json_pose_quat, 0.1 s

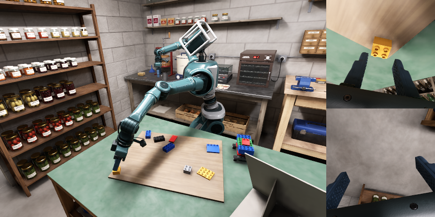R 396 -308 218, 0 0 -100, 0 100 0, 110. L 447 744 61, 40 7 -91, -20 98 -1, 41. Base. Camera 136 1304 597, 13 -90 -41, -99 -13 -5
{"right": {"position": [0.396, -0.308, 0.218], "rotation": [0.000, 0.000, 1.000, 0.000], "gripper": 0.110}, "left": {"position": [0.447, 0.744, 0.061], "rotation": [0.207, -0.098, 0.973, 0.016], "gripper": 0.041}, "base": [0.000, 0.000, 0.000]}

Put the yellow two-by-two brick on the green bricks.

{"left": {"position": [0.447, 0.744, 0.058], "rotation": [0.207, -0.098, 0.973, 0.017]}}
